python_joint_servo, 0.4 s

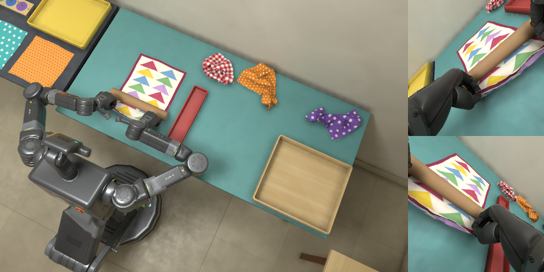R joints 88 40 -77 133 51 -99 86, 427 -105 58, -3 0 -100, 100 -1 -3, 0, tips 16 54 118, 20 58 125, 3 56 124, -12 54 122, -27 55 109. L joints 75 39 -64 133 48 -103 73, 424 110 57, -4 0 -100, -100 8 4, 0, tips 16 -44 122, 21 -57 124, 4 -56 124, -12 -53 122, -28 -56 109. Torso joints 185. Base. Camera 71 -559 1626, 25 11 -96, 43 -90 1
right.servo_j([1.529, 0.697, -1.352, 2.314, 0.894, -1.727, 1.498])
right.gripper.move(0.000)
right.move_thumb(0.016, 0.054, 0.118)
right.move_index(0.020, 0.058, 0.125)
right.move_middle(0.003, 0.056, 0.124)
right.move_ring(-0.012, 0.054, 0.122)
right.move_little(-0.027, 0.055, 0.109)
left.servo_j([1.311, 0.687, -1.116, 2.326, 0.832, -1.795, 1.282])
left.gripper.move(0.000)
left.move_thumb(0.016, -0.044, 0.122)
left.move_index(0.021, -0.057, 0.124)
left.move_middle(0.004, -0.056, 0.124)
left.move_ring(-0.012, -0.053, 0.122)
left.move_little(-0.028, -0.056, 0.109)
torso.move(0.185)
base.move(0.000, 0.000, 0.000)

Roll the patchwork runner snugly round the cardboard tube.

right.servo_j([1.566, 0.678, -1.301, 2.205, 1.020, -1.721, 1.417])
right.move_thumb(0.019, 0.068, 0.109)
right.move_index(0.020, 0.042, 0.118)
right.move_middle(0.004, 0.050, 0.121)
left.servo_j([1.363, 0.653, -1.073, 2.216, 0.949, -1.818, 1.219])
left.move_thumb(0.016, -0.048, 0.121)
left.move_index(0.021, -0.052, 0.123)
left.move_middle(0.004, -0.054, 0.123)
left.move_ring(-0.012, -0.052, 0.122)
left.move_little(-0.028, -0.055, 0.109)
